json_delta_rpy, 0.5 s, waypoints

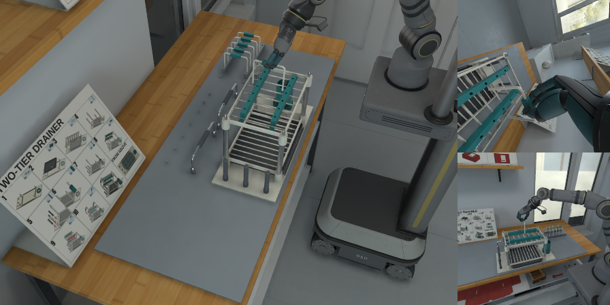R 440 405 342, 44 -1 -90, 0 100 -1, 8, tips 13 28 104, 19 49 105, 5 49 105. Base. Camera 159 1435 1141, 25 -63 -74, -93 -36 0

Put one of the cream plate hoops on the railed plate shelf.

{"arm": {"position": {"x": -8.9, "y": 83.9, "z": -14.6}, "rotation": {"roll": 0.4, "pitch": -0.3, "yaw": 0.0}, "grip": 0.00, "thumb": {"thumb_x": 0.4, "thumb_y": 9.2, "thumb_z": -3.0}, "index": {"index_x": -0.8, "index_y": -5.2, "index_z": -1.8}, "middle": {"middle_x": -0.3, "middle_y": -4.8, "middle_z": -2.0}}, "base": {"forward": 0.0, "left": -0.2, "turn_left": 0.0}}
